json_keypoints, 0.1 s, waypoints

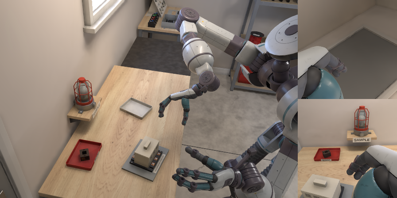R 602 2 1098, 31 45 -84, 83 -56 0, 99, tips 22 -2 153, 29 118 155, 6 118 155. L 677 423 1293, 83 -53 18, -48 -84 -27, 119, tips 21 14 152, 30 -130 154, 6 -130 154. Camera 906 928 1952, -15 -78 -61, -99 15 5
{"right": {"points": [565.5, -51.8, 1198.7, 552.5, 35.6, 1097.9, 651.8, -30.7, 1098.3], "thumb": [21.6, -1.9, 153.3], "index": [29.3, 117.9, 154.8], "middle": [5.9, 117.9, 154.5]}, "left": {"points": [577.7, 487.0, 1271.5, 644.1, 365.3, 1273.9, 710.3, 481.6, 1311.8], "thumb": [21.4, 13.5, 151.9], "index": [29.9, -129.6, 153.6], "middle": [5.8, -130.1, 154.5]}}

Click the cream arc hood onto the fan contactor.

{"right": {"points": [557.3, -54.4, 1199.8, 542.9, 32.9, 1098.9, 643.0, -33.7, 1098.6], "thumb": [20.8, -2.2, 153.3], "middle": [5.9, 118.3, 154.1]}, "left": {"points": [578.4, 486.8, 1269.7, 645.1, 365.3, 1271.8, 711.2, 481.6, 1309.2], "thumb": [21.3, 13.5, 151.9]}}
